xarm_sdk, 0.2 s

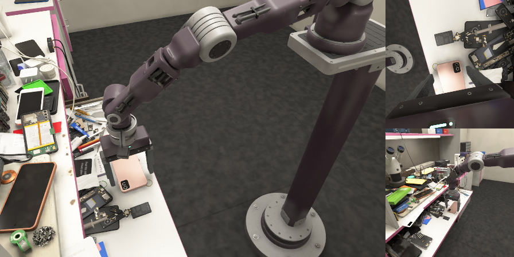R 622 -57 663, 1 0 -100, 100 4 1, 95. Camera 660 467 1310, -28 -67 -69, -93 38 0
arm.set_servo_cartesian([621.7, -57.4, 663.1, 179.2, -0.2, 92.2])
arm.set_gripper_position(737)

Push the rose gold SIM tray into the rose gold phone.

arm.set_servo_cartesian([606.9, -56.8, 696.1, 173.7, -0.1, 91.7])
